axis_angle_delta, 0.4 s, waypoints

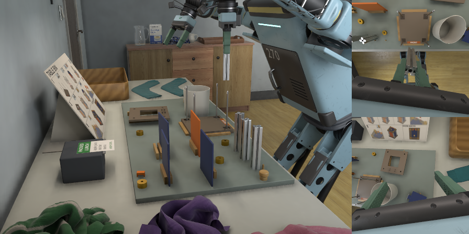R 446 -304 290, 54 17 -83, 29 -96 0, 110. L 322 24 298, -1 1 -100, -23 -97 -1, 21. Base. Camera 705 1115 449, -17 -93 -32, -98 19 -2

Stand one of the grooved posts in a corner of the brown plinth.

right position: 0.0 0.0 0.0; rotation: -0.72 -0.57 0.40 0.1
left position: 0.5 -7.2 -0.6; rotation: -0.05 -0.04 1.00 13.0; gripper: 1.1
base: -0.1 0.0 0.0
